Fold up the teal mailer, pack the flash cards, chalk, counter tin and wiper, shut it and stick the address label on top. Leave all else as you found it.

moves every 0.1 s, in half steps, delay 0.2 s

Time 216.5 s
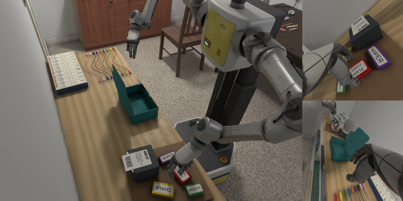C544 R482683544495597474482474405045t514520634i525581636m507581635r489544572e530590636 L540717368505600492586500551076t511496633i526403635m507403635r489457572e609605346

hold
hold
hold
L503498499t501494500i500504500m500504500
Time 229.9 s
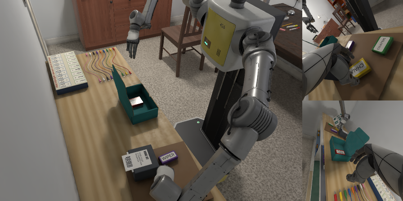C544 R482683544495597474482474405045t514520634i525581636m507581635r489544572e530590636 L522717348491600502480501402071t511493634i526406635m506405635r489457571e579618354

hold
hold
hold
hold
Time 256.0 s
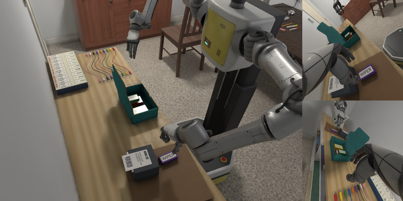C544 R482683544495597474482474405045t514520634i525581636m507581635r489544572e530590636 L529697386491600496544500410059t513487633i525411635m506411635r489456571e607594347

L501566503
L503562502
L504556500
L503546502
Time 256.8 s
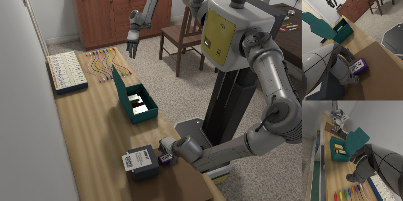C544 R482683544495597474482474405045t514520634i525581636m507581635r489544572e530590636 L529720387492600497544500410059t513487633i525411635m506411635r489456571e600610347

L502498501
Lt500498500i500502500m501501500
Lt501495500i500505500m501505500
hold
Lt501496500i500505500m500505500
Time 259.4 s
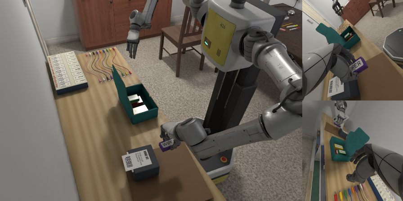C544 R482683544495597474482474405045t514520634i525581636m507581635r489544572e530590636 L527691390491600496543500410035t514476634i526426635m507425635r489455561e605590348

L463496597t501480495
L464500598500502500500t501480495
L466500599t501480495
L464500598t501480495
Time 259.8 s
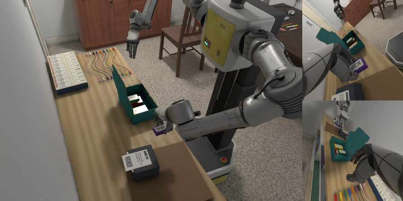C544 R482683544495597474482474405045t514520634i525581636m507581635r489544572e530590636 L520689407492600496543500410035t514476634i526426635m507425635r489453560e592587351

L462500594t501480495
L459498595t501480495
L457498593t501480495
L456498592501502503500t501480495
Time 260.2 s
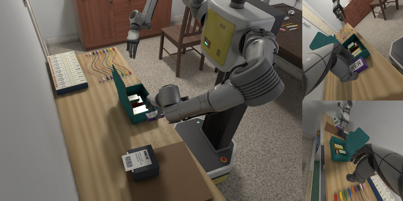C544 R482683544495597474482474405045t514520634i525581636m507581635r489544572e530590636 L511690431492600496542500409035t514476634i526426635m507425635r489453560e565584363

L456498592t501480495
L455498590t501480495
L458506585t501480495
L470532561t501480495
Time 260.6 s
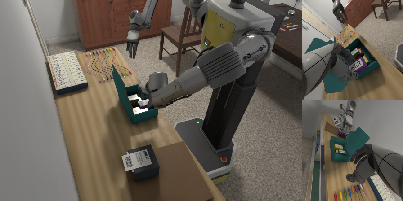C544 R482683544495597474482474405045t514520634i525581636m507581635r489544572e530590636 L500690451492600496541499409035t514476634i526426635m507425635r489453560e547582378

L484554535t501480495
L494542513t501480495
Lt501480495
Lt501480495
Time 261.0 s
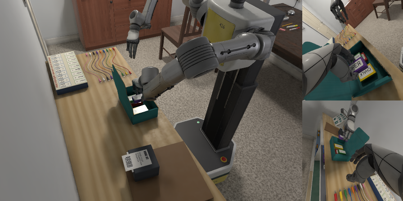C544 R482683545495597474482474405045t514520634i525581636m507581635r489544572e530590636 L494697462492600496541499409035t514476634i526426635m507425635r489453560e539588385

Lt501480495
Lt501480495
Lt501480495
L502500497t501480495
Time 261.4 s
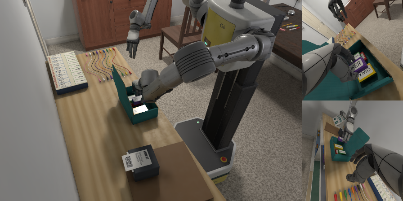C544 R482683544495597474482474405045t514520634i525581636m507581635r489544572e530590636 L494699463491600496541500409035t514476634i526426635m507425635r489453560e539590385

L503500495t501480495m500509497
Lt501480495
Lt501480495
Lt501480495
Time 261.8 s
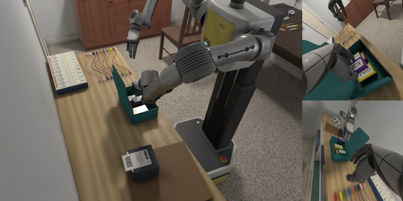C544 R482683544495597474482474405045t514520634i525581636m507581635r489544572e530590636 L494699462491600496541500409035t514476634i526426635m507425635r489453560e539590385

Lt501480495
L503514499t501480495
L503544499t501480495
L504566500t501480495
L503570499t501480495
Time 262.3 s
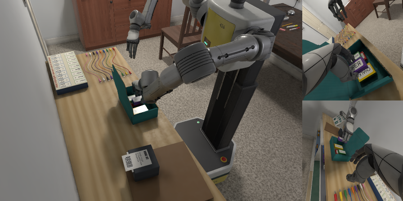C544 R482683544495597474482474405045t514520634i525581636m507581635r489544572e530590636 L494701462491600496541500409035t514476634i526426635m507425635r489453560e538594385

L503556499t501480495
L503538499t501480495
L503520499t501480495
Lt501480495
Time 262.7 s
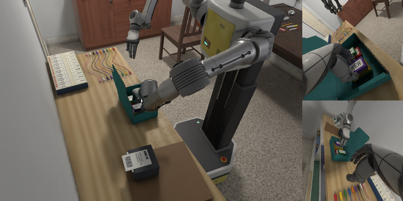C544 R482683544495597474482474405045t514520634i525581636m507581635r489544572e530590636 L494714462492600496541500409035t514476634i526426635m507425635r489453560e537604385

Lt501479495i498510498
Lt501479495
Lt501479495
Lt501489498i499505499m500504499
Lt500501500i501500500m500501500
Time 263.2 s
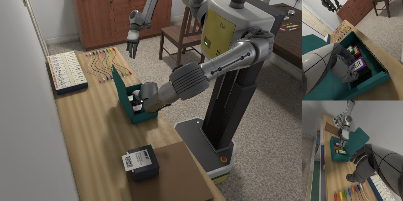C544 R482683544495597474482474405045t514520634i525581636m507581635r489544572e530590636 L494716462491600496541500409036t514477634i525426635m507425635r489453560e537607385

Lm500499500
Li500499500
Lt500500499i500499500m500499500
Lt500501500i500498500m500499500
Lt499504500i500495500m500495500
Li500494500m500494500r500502505
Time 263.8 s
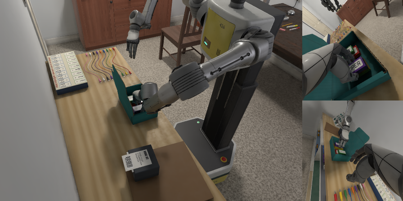C544 R482683544495597474482474405045t514520634i525581636m507581635r489544572e530590636 L494717462491600496541500409039t514479634i526424635m508423635r489453560e537607385

Lt500502500
Lt500499500m499498500r500501506
L503488499t500499500r500501506
L503470499
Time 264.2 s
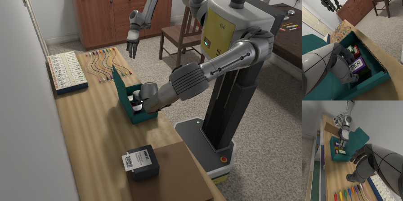C544 R482683544495597474482474405045t514520634i525581636m507581635r489544572e530590636 L494717462491600496541500409048t513482634i526418635m507418635r489455566e537607385

L501448498r500501503
L503426499r500501502
L503412499
L503408499
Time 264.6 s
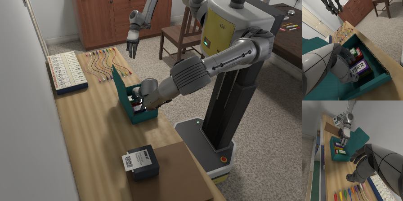C544 R482683544495597474482474405045t514520634i525581636m507581635r489544572e530590636 L494706462491600496542500409048t513481634i526418635m507417635r489456571e538597385

L503430499
L503466499
L501492498
hold
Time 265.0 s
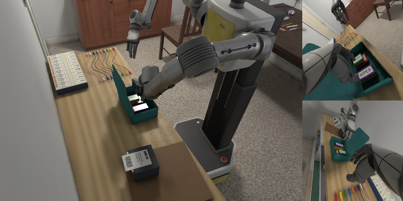C544 R482683544495596474482474405045t514520634i525581636m507581635r489544572e530590636 L495692462491600496542500409048t513481634i526418635m507417635r489457571e540584385

hold
B496500500
B484500500
B468500500
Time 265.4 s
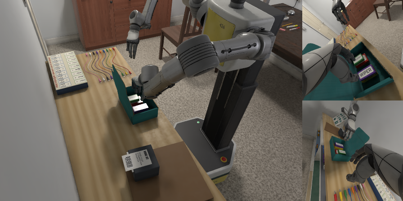C544 R482683544495597474482474405045t514520634i525581636m507581635r489544572e531590636 L494693462492600496541500409048t513481634i526418635m507417635r489457571e541584385

B455500500
B450500499
B453500499
B463500500
